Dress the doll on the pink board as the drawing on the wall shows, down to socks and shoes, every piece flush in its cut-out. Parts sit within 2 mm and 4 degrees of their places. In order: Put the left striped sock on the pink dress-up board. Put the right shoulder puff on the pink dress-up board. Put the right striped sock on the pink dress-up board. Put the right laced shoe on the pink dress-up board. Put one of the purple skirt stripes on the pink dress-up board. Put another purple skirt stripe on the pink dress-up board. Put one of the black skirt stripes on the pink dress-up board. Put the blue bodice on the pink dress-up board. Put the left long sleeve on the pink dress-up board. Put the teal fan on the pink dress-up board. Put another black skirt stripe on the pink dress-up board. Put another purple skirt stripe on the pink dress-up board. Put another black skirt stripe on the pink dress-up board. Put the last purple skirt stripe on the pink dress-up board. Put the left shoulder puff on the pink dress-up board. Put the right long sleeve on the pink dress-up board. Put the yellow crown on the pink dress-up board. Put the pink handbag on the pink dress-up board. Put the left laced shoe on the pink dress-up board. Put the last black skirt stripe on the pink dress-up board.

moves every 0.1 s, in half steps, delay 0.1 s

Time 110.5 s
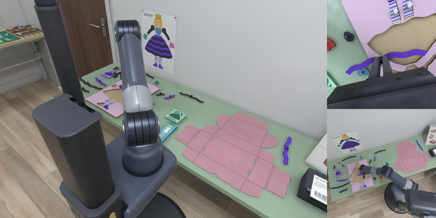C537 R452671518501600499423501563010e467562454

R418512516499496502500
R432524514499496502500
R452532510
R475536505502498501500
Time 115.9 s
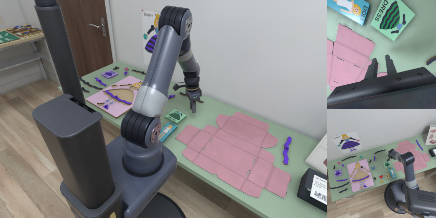C537 R554668469514599490487512598024e518543430

R601498456500518493500
R601498456500518493500
R601498456502518494500
R602500454502520494500
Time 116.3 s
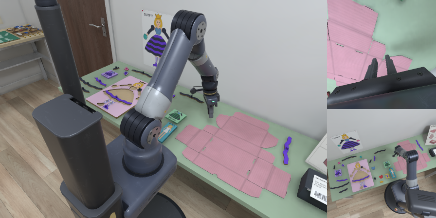C537 R576668459516598488501512599024e528546426

R602498454501520491500
R601498456501518491500
R600498455502516494500
R602500454502518494500
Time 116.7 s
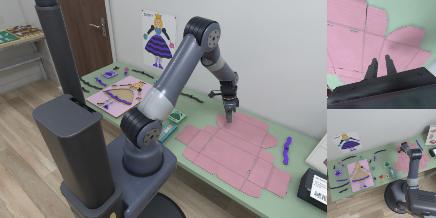C537 R598668449519597487516510598024e539550421

R601498456502518494500
R602498454501518491500
R600498455501518491500
R598498456503518492500
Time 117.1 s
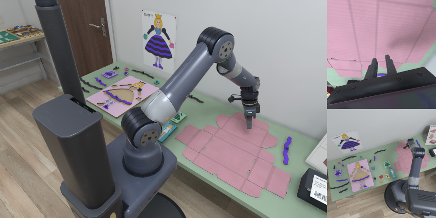C537 R620668439522596485530508595024e550557416

R598498456503518492500
R600500455503518492500
R598504456502518494500
R592508459502516494500
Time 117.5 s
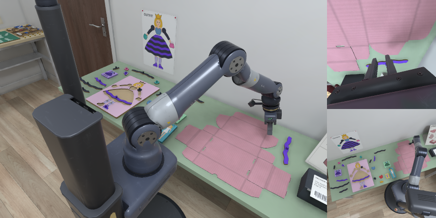C537 R642668430524596484543504590024e561568412

R582516462503514492500
R572524467503512492500
R552532478501508496500
R533538484499506497500
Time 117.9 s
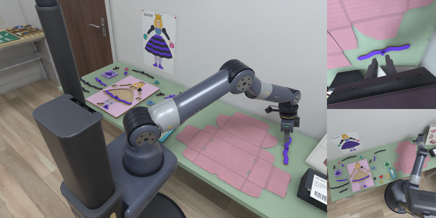C537 R658674422526595483551502586024e569583409

R515524493
R502506497501502498500
R498496499501500498500
hold
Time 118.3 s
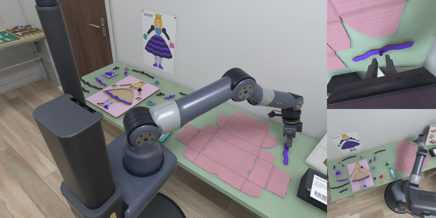C537 R660677421526595483553501585024e570587409

R497500501
R497512501502500501500
R500522500
R499528497
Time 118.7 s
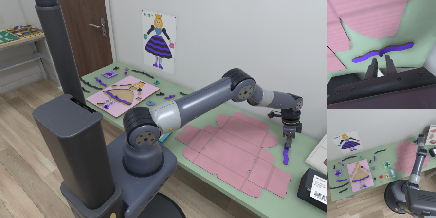C537 R660680422526595483552501585024e571589409

R498526499
R498518499
R498508499
hold
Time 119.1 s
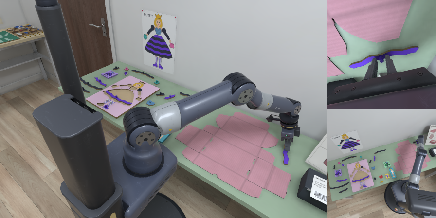C537 R660684422526595483552501585024e572591409

hold
R498498499500500500476
hold
hold
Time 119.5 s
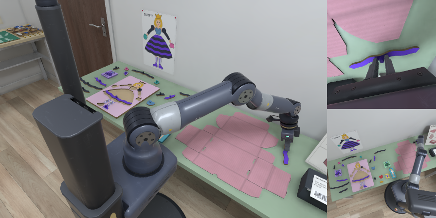C537 R660684421526595483552501585012e572591409

hold
hold
hold
R497474501
R494450501
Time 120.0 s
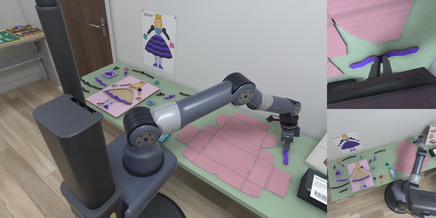C537 R660684421526595483552501585010e572590409

R479436510502496501500
R458438519502492501500
R433446529500488500500
R415458539500484500500
